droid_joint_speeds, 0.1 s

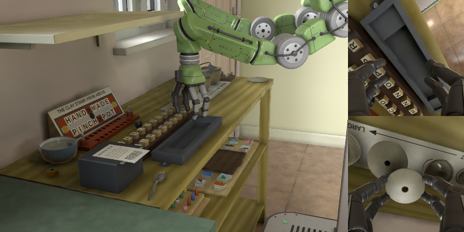R joints -13 11 56 49 115 154 23, 560 -82 120, 0 0 -100, -27 96 0, 60, tips 19 -40 146, 18 36 146, -18 36 146, -18 -39 146. L joints 28 -38 85 64 122 145 59, 383 359 79, 0 0 -100, -82 57 0, 73, tips 19 45 146, 18 -44 146, -18 -44 146, -18 45 146. Torso joints 688. Base. Camera -61 1462 453, 39 -87 -31, -91 -40 -3

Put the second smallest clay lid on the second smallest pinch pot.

[-0.33, -0.03, -0.11, 0.16, -0.03, 0.03, 0.30, 0.64, 0.000, 0.000, 0.000, 0.000, 0.000, 0.000, 0.000, 0.000, 0.000, 0.000, 0.000, 0.000, 0.00, 0.00, 0.00, 0.00, 0.00, 0.00, 0.00, 0.41, 0.000, 0.000, 0.000, 0.000, 0.000, 0.000, 0.000, 0.000, 0.000, 0.000, 0.000, 0.000, 0.000, 0.000, 0.000, 0.00]
